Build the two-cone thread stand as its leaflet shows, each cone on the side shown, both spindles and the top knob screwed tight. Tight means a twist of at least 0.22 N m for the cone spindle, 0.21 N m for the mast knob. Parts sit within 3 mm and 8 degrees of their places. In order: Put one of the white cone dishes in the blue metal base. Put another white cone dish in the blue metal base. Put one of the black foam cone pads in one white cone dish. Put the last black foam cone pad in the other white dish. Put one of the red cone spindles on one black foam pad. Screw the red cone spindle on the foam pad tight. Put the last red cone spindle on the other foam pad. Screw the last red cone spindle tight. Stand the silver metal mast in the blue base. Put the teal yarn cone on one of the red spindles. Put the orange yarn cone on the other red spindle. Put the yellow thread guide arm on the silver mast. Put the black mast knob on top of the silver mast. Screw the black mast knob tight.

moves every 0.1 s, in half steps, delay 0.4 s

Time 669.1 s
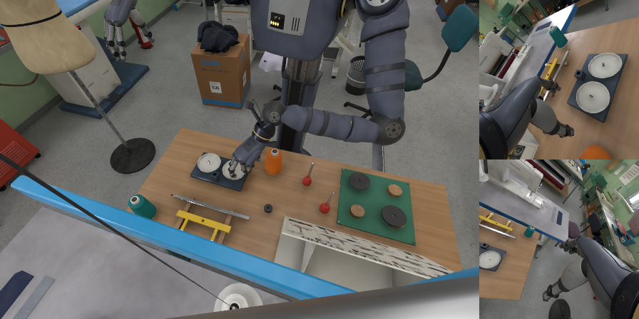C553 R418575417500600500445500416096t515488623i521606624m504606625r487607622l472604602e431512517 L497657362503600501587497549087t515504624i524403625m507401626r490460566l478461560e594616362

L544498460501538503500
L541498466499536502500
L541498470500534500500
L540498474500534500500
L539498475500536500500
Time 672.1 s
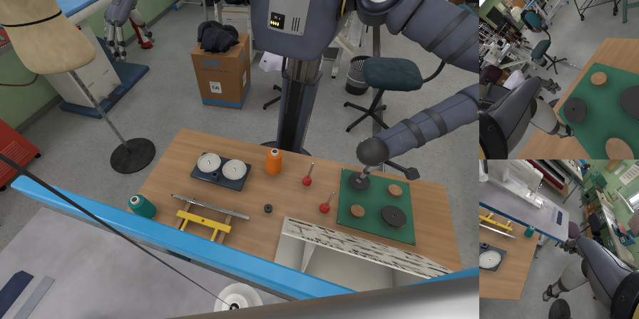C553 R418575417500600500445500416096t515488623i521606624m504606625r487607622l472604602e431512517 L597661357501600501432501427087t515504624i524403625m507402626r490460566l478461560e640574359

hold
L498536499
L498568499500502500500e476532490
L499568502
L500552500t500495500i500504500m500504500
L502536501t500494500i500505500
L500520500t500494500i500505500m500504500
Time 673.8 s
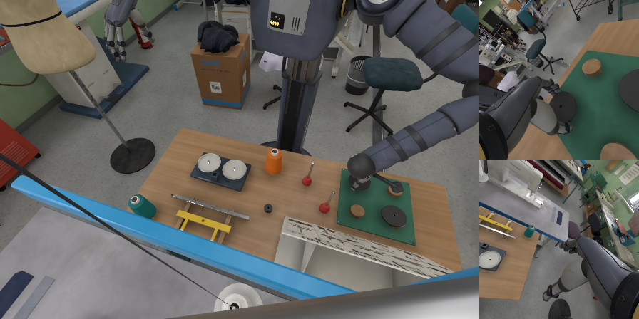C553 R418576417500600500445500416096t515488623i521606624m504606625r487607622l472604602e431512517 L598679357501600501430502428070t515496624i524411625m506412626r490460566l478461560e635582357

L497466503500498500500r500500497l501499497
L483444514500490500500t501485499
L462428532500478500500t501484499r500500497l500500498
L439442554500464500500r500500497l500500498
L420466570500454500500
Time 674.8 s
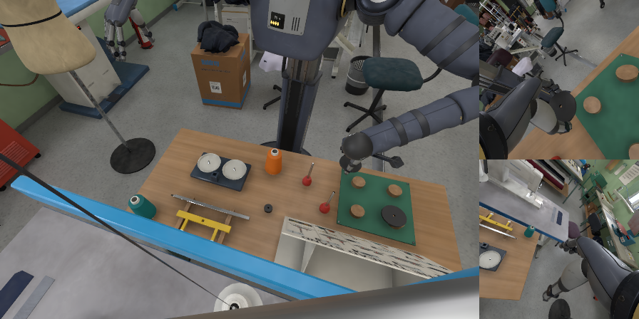C553 R418575417500600500445500416096t515488623i521606624m504606625r487607622l472604602e431512517 L585662368501600501451501413067t515494624i524412625m506412625r490460559l479460553e637579357

L407494564501448503500
L406496555501448503500r500499499
L406496546501448503500
L403498537499450502500
L401500531499450502500
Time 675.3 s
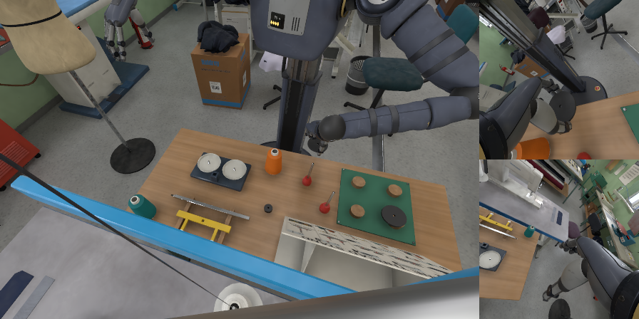C553 R418575417500600500445500416096t515488623i521606624m504606625r487607622l472604602e431512517 L560659388501600502498502400067t515494624i524412625m506412625r490458557l478459551e629589356

L397500521501448503500
L395502511501446503500
L388504502499444502500
L381506492499442502500
L377506482499442502500
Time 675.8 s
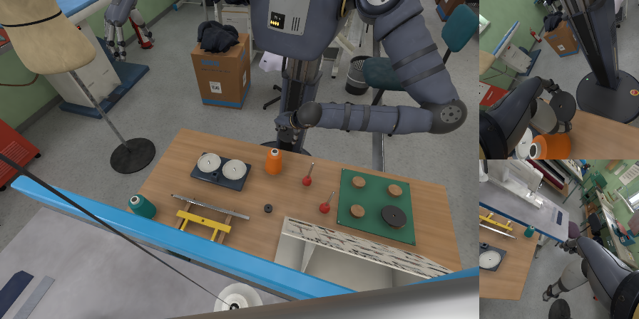C553 R418575417500600500445500416096t515488623i521606624m504606625r487607622l472604602e431512517 L533658400500600501545501411067t515494624i524412625m506412625r490458556l478458551e617602357

L377508473499444502500
L377510466499444502500
L379512463499444502500
L381514463497444501500
L384518465497446501500
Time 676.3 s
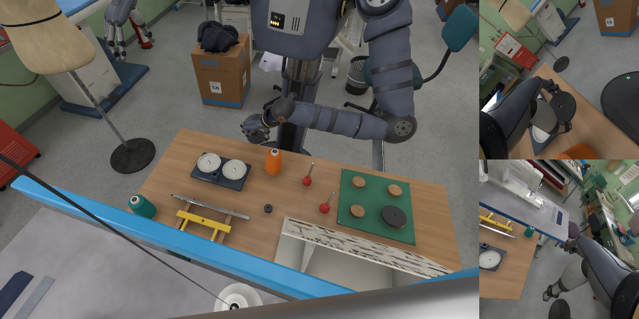C553 R418575417500600500445500416096t515488623i521606624m504606625r487607622l472604602e431512517 L502659399499600501584502446067t515494624i524412625m506412625r490458556l478458551e598616363

L400522470497454501500
L422524475497464501500
L449522482497476501500
L471516492499486502500
L486508496499492502500
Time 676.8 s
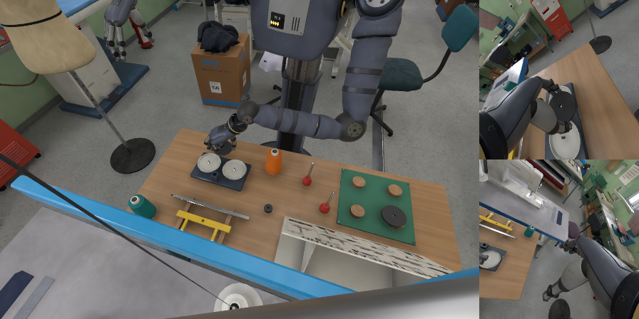C553 R418575417500600500445500416096t515488623i521606624m504606625r487607622l472604602e431512517 L470663389499600501600502495067t515494624i524412625m506412625r490458556l478458551e573625375

hold
L501502498497500501500
hold
hold
hold
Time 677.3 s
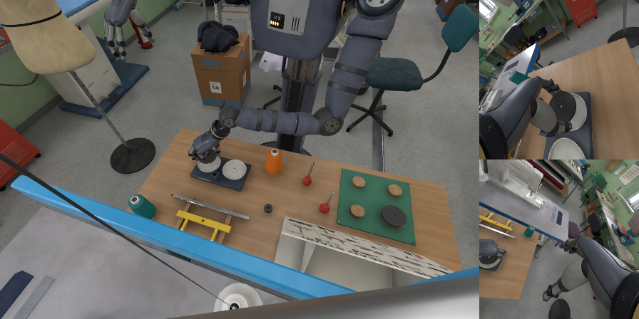C553 R418576417500600500445500416096t515488623i521606624m504606625r487607622l472604602e431512517 L457668385498600500599502515067t515494624i524412625m506412625r490458556l478458551e561626382

L502508501
L502518501502500501500
L500524500
L501524498502500501500
L502522501
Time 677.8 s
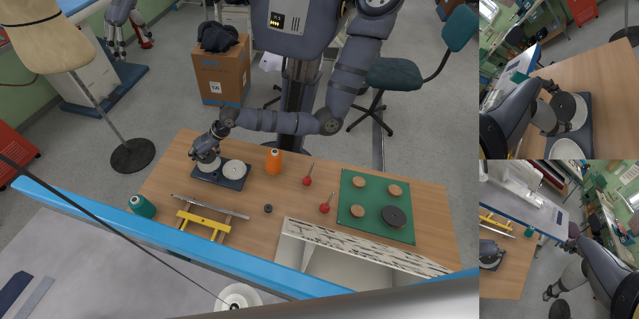C553 R418576417500600500445500416096t515488623i521606624m504606625r487607622l472604602e431512517 L457668385498600499599502515067t515494624i524412625m506412625r490458556l478458551e561626382

L502520501
L500514500
L500510500
hold
hold
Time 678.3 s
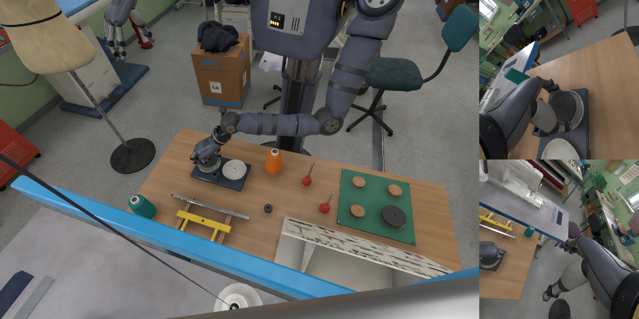C553 R418576417500600500445500416096t515488623i521606624m504606625r487607622l472604602e431512517 L457674385498600501599502515067t515494624i524412625m506412625r490458556l478458551e562627383

hold
hold
hold
Lt500492500i500504500m500504500
L500502500502498501500t501500500i500501500m500501500
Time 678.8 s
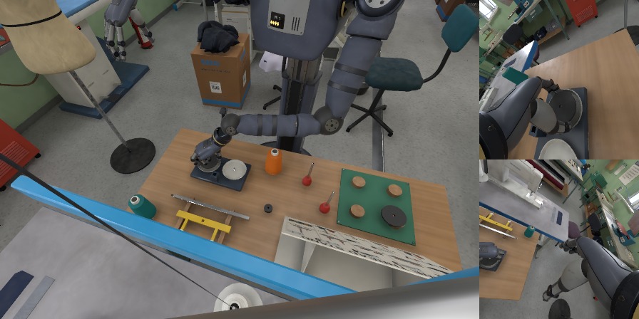C553 R418576417500600500445500416096t515488623i521606624m504606625r487607622l472604602e431512517 L457676385498600501599502515067t515494624i524412625m506412625r490458556l478458551e562627383

Lt500502500i500498500m500499500
Lt500503500i500497500m500497500
Lt500503500i500496500m500496500
Lt500507500i500493500m500492500r500501502l500501501
Lt500508500r500503503l500501504
Lt500507500m500493500r500501506l500501503
Lt500502500m500493500r500501504l501501505
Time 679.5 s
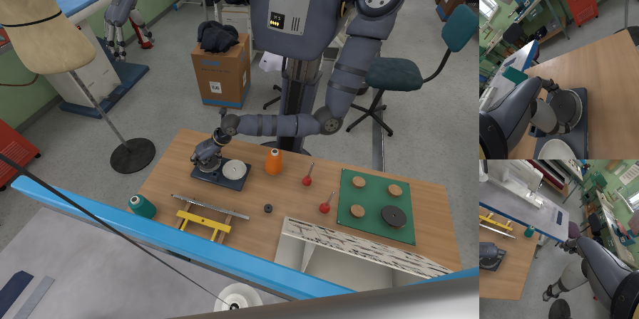C553 R418576417500600500445500416096t515488623i521606624m504606625r487607622l472604602e431512517 L457676385497600502599502516072t515496624i524410625m506410626r490458556l478458551e562627384

L498502499t500499500m500497499r500500503l500500503
L498500499m500501500r500500502l500500503
Lr500500502l500500502
Lm500502500r500500502
Lr500500502
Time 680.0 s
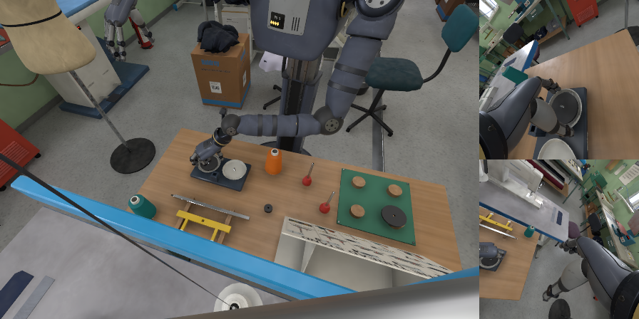C553 R418576417500600500445500416096t515488623i521606624m504606625r487607622l472604602e431512517 L457676385497600501599502516087t515505624i524404625m506401626r490460562l478460556e562627384

L500496500t500501500i500499500m500499500r500500502l501500501
L500482500m500499500
L500460500l500501501
L500426500l500501501
L503396497
L519386482499494497500e498482464
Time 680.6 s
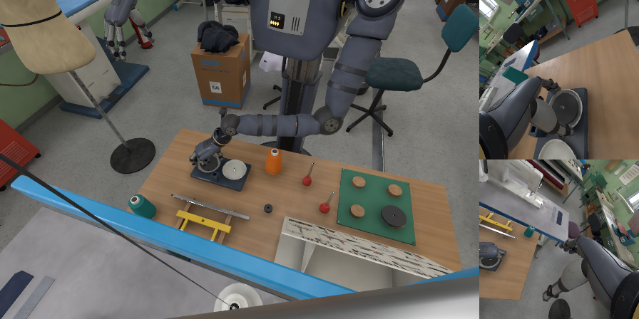C553 R418576417500600500445500416096t515488623i521606624m504606625r487607622l472604602e431512517 L457675385497600501599502516086t515504624i524403625m506403625r490460565l479460559e562627384

L536392461499486497500
L558416438500478500500
L574440419500472500500
L586460408501468498500
L589472406501466498500
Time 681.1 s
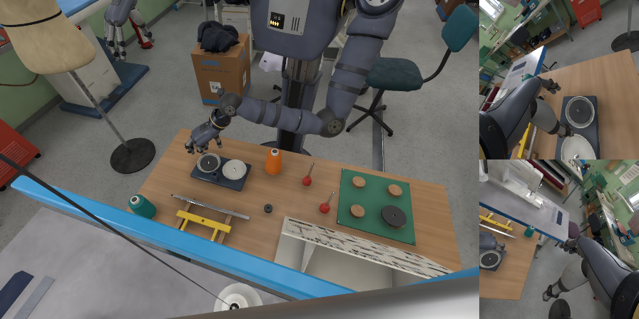C553 R418576417500600500445500416096t515488623i521606624m504606625r487607622l472604602e431512517 L459651382497600501598503520087t515504624i524402625m506403625r490460566l479461560e561624378

L590482404501466498500
L592488405501466498500
L594492408499466497500
L597492411499464497500
L603494418500464500500
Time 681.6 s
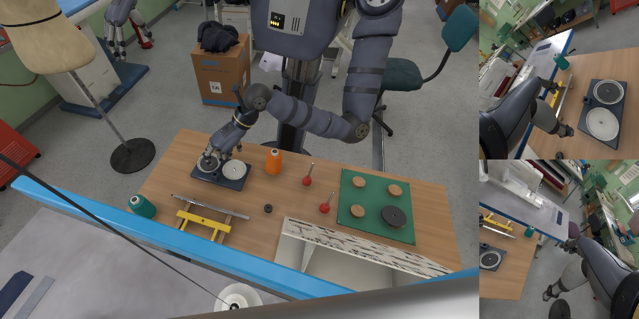C553 R418575417500600500445500416096t515488623i521606624m504606625r487607622l472604602e431512517 L481637359497600500588503546087t515504624i524402625m506403625r490460566l479461560e576623370

L606496426500464500500e584482497
L611496435499464497500
L617498442499462497500
L621500452500462500500
L625502463500462500500
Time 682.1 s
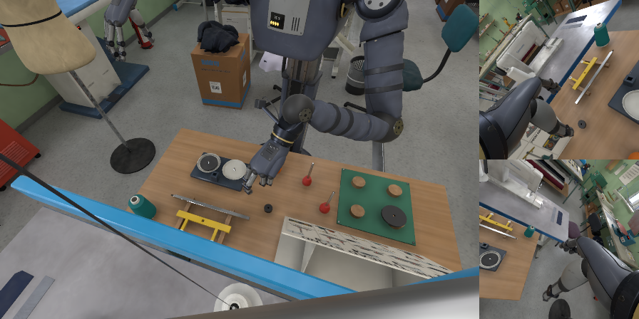C553 R418576417500600500445500416096t515488623i521606624m504606625r487607622l472604602e431512517 L508635335497600500568502573087t515504624i524402625m506403625r490460566l479461560e597620368

L627504474499464497500
L628506481499464497500
L630508491501464498500
L631510500501466498500
L629512504501466498500
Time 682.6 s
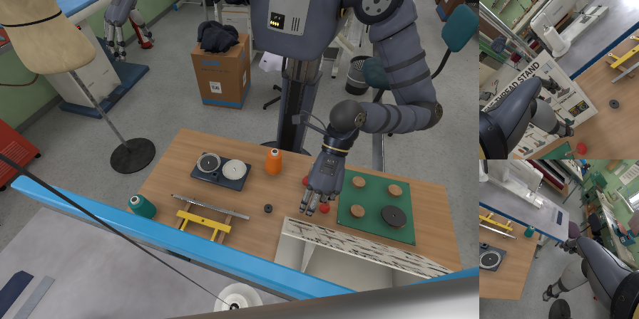C553 R418576417500600500445500416096t515488623i521606624m504606625r487607622l472604602e431512517 L542635322498600499537502593087t515504624i524402625m506403625r490460566l479461560e621614372

L628518507501466498500
L627528509501466498500
L627538509501466498500
L619554508499468497500
L606568507499472497500
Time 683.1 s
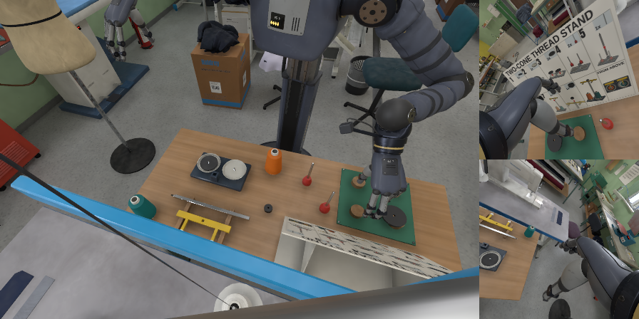C553 R418575417500600500445500416096t515488623i521606624m504606625r487607622l472604602e431512517 L578637320499600498505502600087t515504624i524402625m506403625r490460566l479461560e644604389

L578576506501480498500
L549576504501488498500
L523560501501494498500
L510536502500496500500
L504516502
